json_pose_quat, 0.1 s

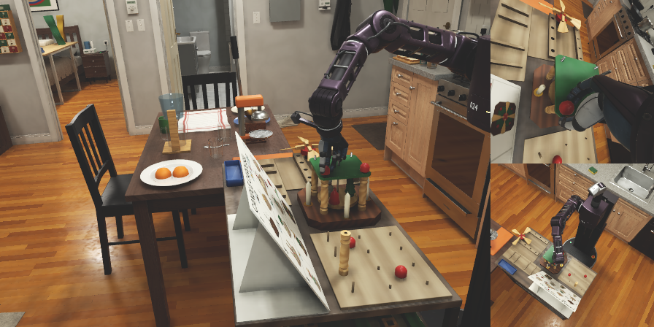R 519 -27 165, 16 20 -97, -60 -76 -25, 34, tips 13 16 105, 20 63 106, 5 62 105, -8 34 55, -18 33 50. Base. Camera 800 914 617, -6 -91 -40, -99 9 -5
{"arm": {"position": [0.519, -0.027, 0.165], "rotation": [0.120, -0.938, 0.323, -0.044], "gripper": 0.034, "thumb": [0.013, 0.016, 0.105], "index": [0.020, 0.063, 0.106], "middle": [0.005, 0.062, 0.105], "ring": [-0.008, 0.034, 0.055], "little": [-0.018, 0.033, 0.050]}, "base": [0.000, 0.000, 0.000]}

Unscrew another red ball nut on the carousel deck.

{"arm": {"position": [0.518, -0.027, 0.165], "rotation": [0.120, -0.938, 0.322, -0.044], "gripper": 0.028, "thumb": [0.013, 0.021, 0.105], "index": [0.020, 0.057, 0.106], "middle": [0.005, 0.057, 0.105]}}
